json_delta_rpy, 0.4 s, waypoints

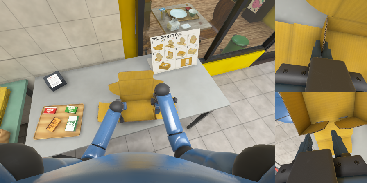R 445 -120 891, 0 0 -100, 100 8 0, 50. L 492 126 823, 46 3 -89, 8 -100 0, 7. Base. Camera 97 0 1683, 51 0 -86, 1 -100 0

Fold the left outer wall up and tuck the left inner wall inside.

{"right": {"position": {"x": 0.3, "y": 7.1, "z": -8.8}, "rotation": {"roll": -0.1, "pitch": 0.0, "yaw": -0.1}}, "left": {"position": {"x": -4.8, "y": 0.2, "z": -11.2}, "rotation": {"roll": 0.0, "pitch": 1.4, "yaw": -0.4}, "grip": 0.00}, "base": {"forward": -0.5, "left": 0.3, "turn_left": 0.0}}
